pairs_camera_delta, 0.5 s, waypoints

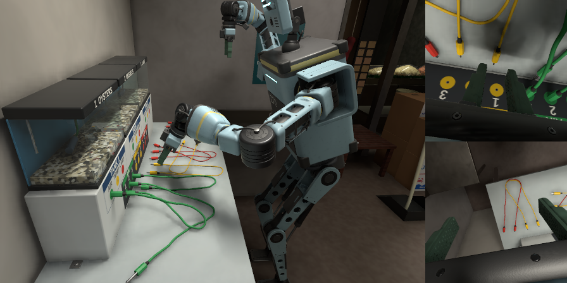R 79 -456 1318, -3 91 42, 7 42 -90, 110. L -194 66 967, -52 78 35, 2 42 -91, 26. Base. Camera 545, 3 -91 -42

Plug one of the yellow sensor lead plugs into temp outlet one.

R: position x=+0 y=+0 z=+0 | L: position x=-31 y=+46 z=+20 rotation rx=+0.1 ry=-0.4 rz=-0.2 grip=-3 | base forward=+0 left=+0 turn_left=+0.0
